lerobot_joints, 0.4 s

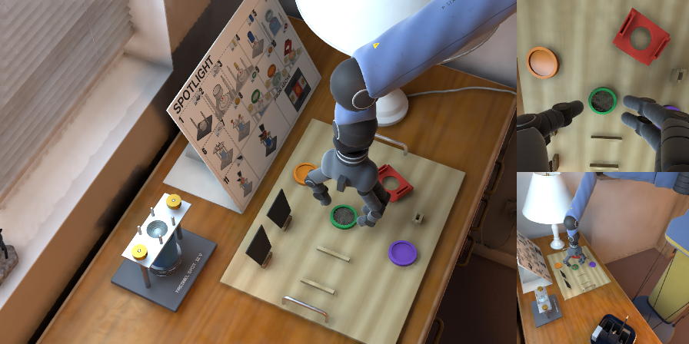R joints 85 63 -122 102 -55 -9 -50, 621 -506 811, 0 0 -100, -100 5 0, 62, tips 0 -43 170, 15 41 172, -15 42 172. Torso joints 857. Base. Camera 406 408 2222, 24 -53 -81, -92 -39 -1
{"j1.pos": 85.5, "j2.pos": 63.1, "j3.pos": -121.9, "j4.pos": 102.1, "j5.pos": -55.3, "j6.pos": -9.4, "j7.pos": -50.5, "grip.pos": 41, "thumb_x.pos": 0.0, "thumb_y.pos": -42.9, "thumb_z.pos": 170.1, "index_x.pos": 15.2, "index_y.pos": 41.3, "index_z.pos": 171.9, "middle_x.pos": -15.2, "middle_y.pos": 41.8, "middle_z.pos": 171.6, "t1.pos": 856.6, "forward.pos": 0.0, "left.pos": 0.0, "turn_left.pos": 0.0}

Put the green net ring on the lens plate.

{"j1.pos": 85.4, "j2.pos": 63.0, "j3.pos": -121.9, "j4.pos": 101.9, "j5.pos": -55.2, "j6.pos": -9.3, "j7.pos": -50.6, "grip.pos": 41, "thumb_x.pos": 0.0, "thumb_y.pos": -43.2, "thumb_z.pos": 170.2, "index_x.pos": 15.2, "index_y.pos": 41.7, "index_z.pos": 171.9, "middle_x.pos": -15.2, "middle_y.pos": 42.2, "middle_z.pos": 171.6, "t1.pos": 856.5, "forward.pos": 0.0, "left.pos": 0.0, "turn_left.pos": 0.0}
